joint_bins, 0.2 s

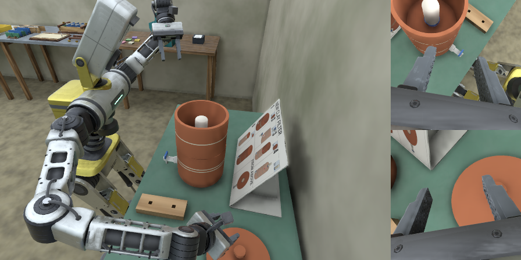R joints 90 70 -100 75 141 -53 119, 550 -365 964, 47 63 -62, 73 -67 -13, 65. L joints 131 52 -71 110 -48 85 8, 306 100 1284, 23 -58 -78, -93 -37 0, 50. Torso joints 389. Base. Camera 505 -735 1585, -10 79 -60, 99 13 1

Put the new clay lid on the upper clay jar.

120 133 123 131 112 158 133 151 128 128 128 128 128 128 128 115 128 128 128 128
